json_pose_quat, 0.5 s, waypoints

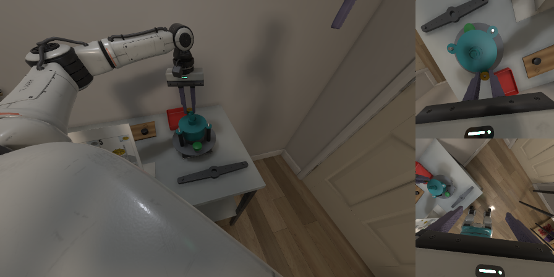R 439 -31 1335, 0 0 -100, 0 -100 0, 128. L 494 393 1001, 0 0 -100, -61 79 0, 25. Base. Head 35 48. Camera 135 45 1364, 55 38 -74, 57 -82 0
{"right": {"position": [0.439, -0.031, 1.335], "rotation": [0.000, -1.000, 0.000, 0.000], "gripper": 0.128}, "left": {"position": [0.494, 0.393, 1.001], "rotation": [0.001, 0.320, -0.947, 0.001], "gripper": 0.025}, "base": [0.000, 0.000, 0.000], "head": [0.610, 0.838]}

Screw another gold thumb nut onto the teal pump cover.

{"left": {"position": [0.494, 0.394, 1.001], "rotation": [0.000, 0.089, -0.996, -0.001], "gripper": 0.037}, "head": [0.609, 0.837]}
